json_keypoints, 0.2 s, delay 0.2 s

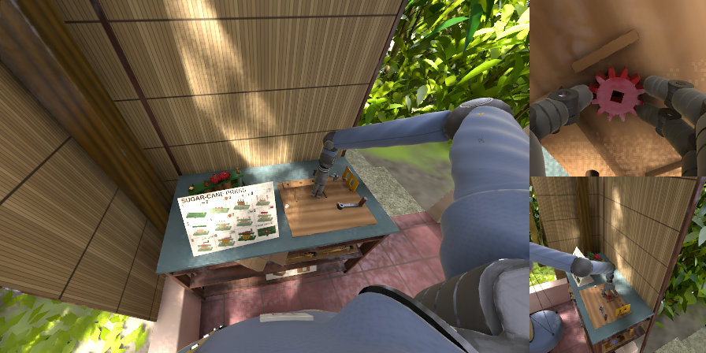R 735 -484 34, 0 0 -100, -82 57 0, 49, tips 0 -38 176, 15 36 178, -15 32 177. Base. Head -13 46. Camera 136 -27 868, 68 -15 -72, -22 -98 0
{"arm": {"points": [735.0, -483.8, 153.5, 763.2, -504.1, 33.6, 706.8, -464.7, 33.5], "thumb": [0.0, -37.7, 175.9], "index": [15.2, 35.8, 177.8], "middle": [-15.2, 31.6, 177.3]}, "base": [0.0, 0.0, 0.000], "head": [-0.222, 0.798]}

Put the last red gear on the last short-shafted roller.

{"arm": {"points": [740.8, -447.4, 191.2, 760.6, -466.6, 71.3, 721.4, -429.0, 71.1], "thumb": [0.0, -29.2, 174.1], "index": [15.2, 27.1, 176.4], "middle": [-15.2, 26.4, 176.3]}, "base": [-0.1, 0.0, 0.000], "head": [-0.219, 0.798]}
